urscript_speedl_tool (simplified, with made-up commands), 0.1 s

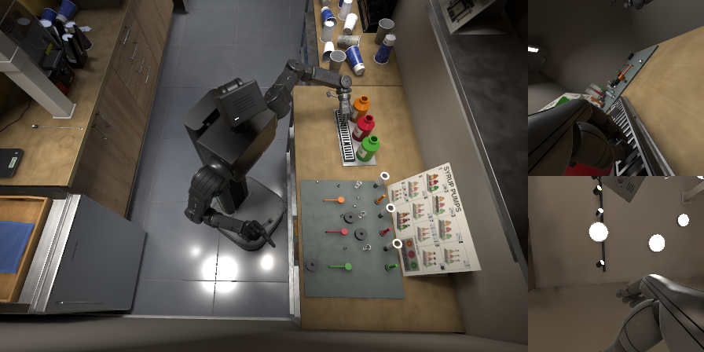R -5 903 193, 54 -57 -62, -45 -82 36, 81, tips 13 -10 103, 18 89 104, 3 90 105, -11 90 102, -24 88 86. L 408 1230 879, 17 91 -38, 5 37 93, 0, tips 12 -34 104, 19 -46 105, 5 -46 105, -9 -36 47, -18 -35 43. Base. Camera 1275, -1 91 42, 100 1 0

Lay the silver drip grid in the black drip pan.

right: speedl(in_tool([0.000, 0.000, 0.000, 0.00, 0.00, 0.00]), a=5)
right: rq_move(0)
right: set_thumb([0.000, 0.000, 0.000])
right: set_index([0.000, 0.000, 0.000])
right: set_middle([0.000, 0.000, 0.000])
right: set_ring([0.000, 0.000, 0.000])
right: set_little([0.000, 0.000, 0.000])
left: speedl(in_tool([-0.001, -0.003, -0.004, 0.00, 0.00, 0.00]), a=5)
left: rq_move(252)
left: set_thumb([0.000, 0.000, 0.000])
left: set_index([0.001, -0.010, -0.003])
left: set_middle([0.000, 0.000, 0.000])
left: set_ring([0.000, 0.000, 0.000])
left: set_little([0.000, 0.000, 0.000])
set_base([0.000, 0.000, 0.00])
